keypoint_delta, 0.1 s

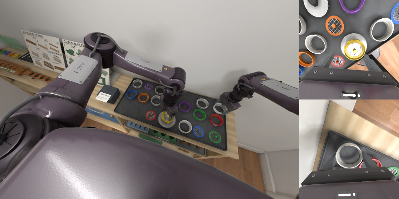R 496 627 325, -1 100 0, 16 0 -99, 79. L 101 570 268, 0 100 0, 42 0 -91, 95. Base. Camera 666, 0 84 54, 100 0 0

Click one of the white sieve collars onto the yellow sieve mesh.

R491477498502500493499500508 L461498530500499500500499500 B500500500
